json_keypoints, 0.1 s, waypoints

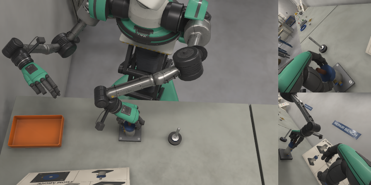R 528 -231 242, 29 50 -82, 39 72 58, 34, tips 15 23 124, 23 71 125, 7 72 125, -10 40 66, -22 39 60. L 515 72 107, -1 -1 -100, 12 -99 1, 47, tips 16 -15 124, 24 -77 125, 7 -77 125, -10 -42 56, -22 -42 51. Base. Camera 881 222 1163, -44 -13 -89, -31 95 1
{"right": {"points": [494.1, -290.6, 339.7, 517.9, -249.9, 226.1, 538.8, -211.2, 257.2], "thumb": [15.1, 22.6, 124.2], "index": [23.3, 71.4, 125.2], "middle": [6.6, 71.6, 125.0], "ring": [-10.0, 40.0, 66.1], "little": [-21.5, 39.2, 59.6]}, "left": {"points": [516.3, 73.1, 227.3, 519.5, 38.5, 107.7, 511.2, 104.8, 107.0], "thumb": [15.9, -15.4, 124.5], "index": [23.9, -77.5, 125.4], "middle": [6.8, -76.9, 125.3], "ring": [-9.7, -42.4, 55.9], "little": [-21.9, -41.9, 50.6]}, "base": [0.0, 0.0, 0.000]}

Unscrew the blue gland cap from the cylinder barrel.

{"right": {"points": [494.5, -291.5, 338.7, 518.1, -250.0, 225.4, 539.3, -211.7, 256.6], "thumb": [15.2, 23.0, 124.3], "index": [23.4, 70.8, 125.3], "middle": [6.5, 70.7, 125.2], "ring": [-10.1, 40.5, 65.8], "little": [-21.1, 39.2, 58.5]}, "left": {"points": [517.2, 72.3, 227.3, 499.2, 32.9, 108.3, 532.7, 106.7, 106.4], "thumb": [15.8, -10.0, 124.5], "index": [23.9, -85.5, 125.4], "middle": [6.9, -86.0, 125.4], "ring": [-9.7, -42.4, 58.9], "little": [-21.9, -40.9, 53.6]}, "base": [0.1, -0.1, 0.000]}
